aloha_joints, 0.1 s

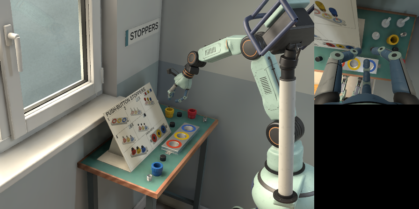R joints 17 15 97 24 38 77, 553 -119 192, 41 8 -91, -29 -93 -21, 29, tips 0 -22 147, 20 11 147, -20 11 147. Torso joints 186. Base. Camera -207 1422 997, 43 -78 -44, -86 -51 5
[0.301, 0.263, 1.693, 0.414, 0.659, 1.342, 0.21, 0.000, -0.022, 0.147, 0.020, 0.011, 0.147, -0.020, 0.011, 0.147, 0.186, 0.000, 0.000, 0.000]

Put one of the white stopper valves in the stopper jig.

[0.299, 0.262, 1.693, 0.411, 0.657, 1.347, 0.21, 0.000, -0.022, 0.147, 0.019, 0.011, 0.147, -0.019, 0.011, 0.147, 0.186, 0.001, -0.021, 0.002]
